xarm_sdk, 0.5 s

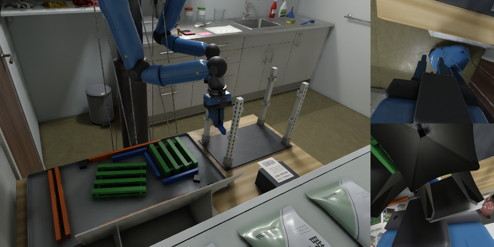R 508 -42 176, 16 3 -99, 46 88 10, 11. L 289 228 115, 25 -4 -97, -27 -96 -4, 29. Base. Camera 977 -754 730, -56 62 -56, 72 69 5
right.set_servo_cartesian([507.8, -41.6, 176.0, 174.1, 7.4, 151.6])
right.set_gripper_position(102)
left.set_servo_cartesian([288.7, 228.4, 114.7, -177.9, -14.7, -16.4])
left.set_gripper_position(266)
base.move(0.0, 0.0, 0.0)

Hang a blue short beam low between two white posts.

right.set_servo_cartesian([513.1, -22.9, 169.0, 173.6, 7.3, 160.9])
right.set_gripper_position(4)
left.set_servo_cartesian([288.6, 228.3, 114.7, -177.9, -14.7, -16.4])
base.move(0.1, 0.1, 0.0)
